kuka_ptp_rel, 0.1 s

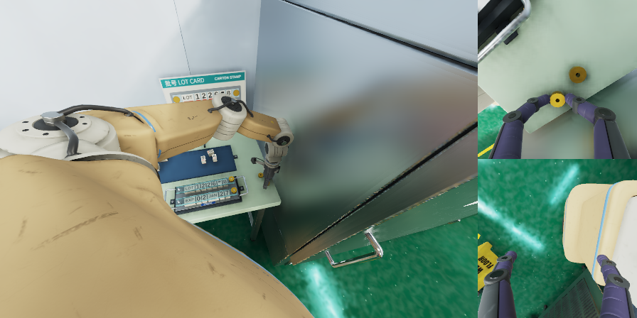R joints 9 21 -124 46 5 -23 30, -3 -304 596, 0 0 -100, 0 100 0, 126, tips 0 -74 146, 0 74 147. L joints 72 12 -109 49 -61 0 -29, 448 229 867, 0 0 -100, 93 37 0, 22, tips 0 20 146, 0 -19 146. Torso joints 655. Base. Head 43 50. Camera 70 52 1519, 46 44 -77, 68 -73 0

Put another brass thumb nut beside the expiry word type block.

L: PTP_REL {A1 1.10, A2 2.09, A3 2.09, A4 4.14, A5 -2.09, A6 -1.82, A7 4.10}
L: GRIP(5.2)
L: SET_thumb({thumb_x 0.0, thumb_y -1.0, thumb_z -0.3})
L: SET_index({index_x 0.0, index_y 1.3, index_z -1.4})
